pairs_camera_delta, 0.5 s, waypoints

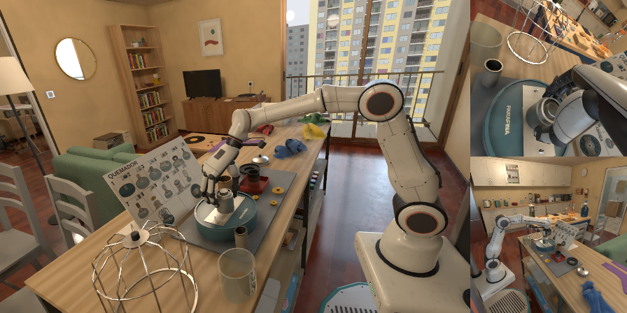R -42 151 868, 9 91 41, -83 29 -47, 62, tips 21 21 177, 34 104 178, 9 105 178, -14 61 80, -31 59 72. Camera 1426, -8 -91 -40

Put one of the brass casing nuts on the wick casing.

position x=-2 y=-23 z=-9 rotation rx=-0.1 ry=-0.1 rz=+0.1 grip=+15 thumb thumb_x=+0 thumb_y=-4 thumb_z=+0 index index_x=+0 index_y=+11 index_z=+0 middle middle_x=+0 middle_y=+10 middle_z=+0 ring ring_x=+0 ring_y=-3 ring_z=+9 little little_x=+1 little_y=-4 little_z=+9
